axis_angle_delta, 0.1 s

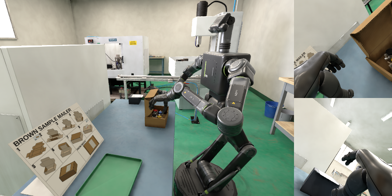R 438 -525 907, 89 -20 -41, 40 -9 91, 76, tips 15 4 125, 24 98 126, 6 92 125, -10 40 65, -21 39 59. L 433 85 998, 23 -14 -96, -82 51 -28, 60, tips 15 -8 125, 21 -83 126, 4 -84 125, -12 -82 121, -27 -83 111. Base. Camera 565 980 1409, -7 -94 -34, -100 8 -2

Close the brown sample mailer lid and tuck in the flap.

right position: 0.1 0.1 -0.2; rotation: 0.30 -0.91 0.27 0.1; gripper: 7.5; thumb: 0.0 -0.3 0.0; index: 0.0 -0.7 0.0; middle: 0.0 -0.1 0.0; ring: 0.0 0.0 0.2; little: 0.0 0.0 0.1
left position: 0.0 -0.4 0.5; rotation: -0.02 -0.98 -0.18 0.1; gripper: 5.3; thumb: 0.0 -0.3 0.0; index: 0.0 0.4 0.0; middle: 0.0 0.5 0.0; ring: 0.0 0.4 0.0; little: -0.1 0.3 -0.2
base: 0.0 0.0 0.0
